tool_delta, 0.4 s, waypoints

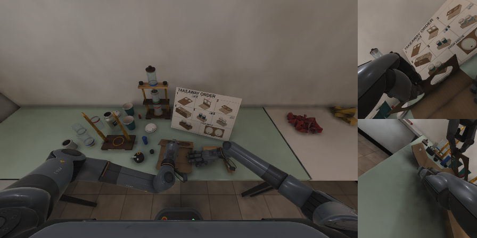R 154 764 297, -21 98 3, -97 -21 7, 32, tips 58 103 74, 34 145 93, 6 157 96, -22 147 94. L -21 626 338, 2 76 64, -17 64 -75, 0, tips 17 -41 123, 24 -54 124, 6 -53 124, -14 -42 57. Base. Head 0 49. Camera 1527, 0 75 66, 100 0 0

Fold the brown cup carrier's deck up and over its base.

R501495510503501501486t501500500i500498503m500495506r500497502 L502519500499500500500t503477489i499514494m500509495r500501500 B500500500
